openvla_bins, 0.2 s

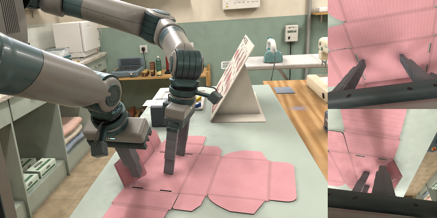R -65 144 789, 22 68 70, -95 -2 32, 0. L 30 135 895, -9 94 34, -31 30 -90, 100. Base. Camera 406, -7 -95 -29

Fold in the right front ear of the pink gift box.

124 129 141 128 128 128 0 128 128 128 128 128 128 199 128 128 128
